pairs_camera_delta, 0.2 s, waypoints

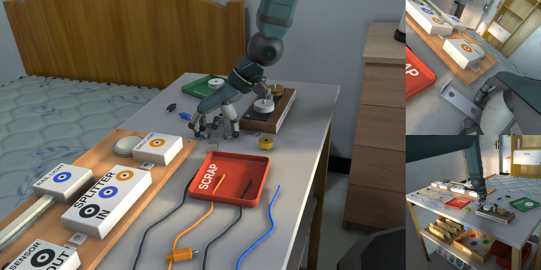R 29 12 880, 5 93 37, -98 -2 18, 22, tips 16 21 107, 17 72 107, 6 44 70. Camera 447, -8 -86 -50

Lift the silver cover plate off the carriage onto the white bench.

position x=-1 y=-8 z=-4 rotation rx=+0.0 ry=+0.0 rz=+0.0 thumb thumb_x=+0 thumb_y=+0 thumb_z=-1 index index_x=+0 index_y=+1 index_z=+0 middle middle_x=+0 middle_y=+0 middle_z=+3
